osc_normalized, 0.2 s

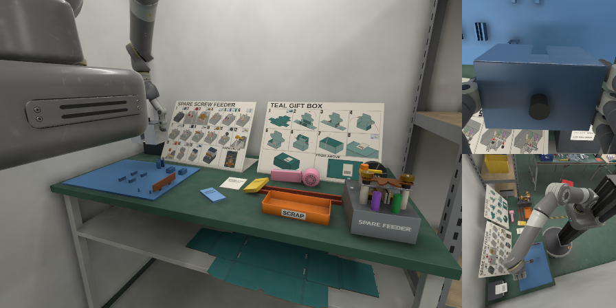R 643 389 982, 0 1 -100, -4 100 1, 118, tips 0 -72 176, 30 69 178, 0 69 178, -30 69 178. Base. Camera -98 -325 1130, 87 40 -27, 42 -91 -1

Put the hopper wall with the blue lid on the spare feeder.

[0.015, -0.292, 0.054, 0.000, 0.000, 0.000, -0.35, 0.000, 0.000, 0.000, 0.000, 0.000, 0.000, 0.000, 0.000, 0.000, 0.000, 0.000, 0.000, 0.000, 0.000, 0.000]
